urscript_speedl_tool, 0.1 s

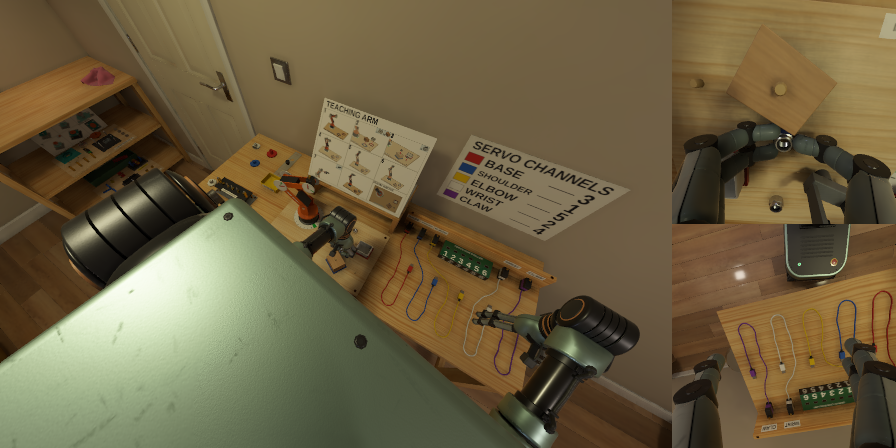R 431 658 57, 0 100 0, -75 0 66, 126, tips 0 -75 146, 12 74 147, -12 74 147. L 21 865 392, 1 100 0, -87 1 50, 12, tips 0 17 129, 12 -12 130, -12 -13 131. Base. Camera 879, 0 86 51, 100 0 0

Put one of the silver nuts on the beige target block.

speedl(in_tool([0.000, 0.000, 0.000, 0.00, 0.00, 0.00]), a=5) # right
rq_move(0) # right
set_thumb([0.000, 0.000, 0.000]) # right
set_index([0.000, 0.000, 0.000]) # right
set_middle([0.000, 0.000, 0.000]) # right
speedl(in_tool([0.095, -0.034, -0.135, 0.05, -0.03, -0.15]), a=5) # left
rq_move(255) # left
set_thumb([0.000, 0.000, 0.000]) # left
set_index([0.000, 0.000, 0.000]) # left
set_middle([0.000, 0.000, 0.000]) # left
set_base([0.000, 0.000, 0.00])
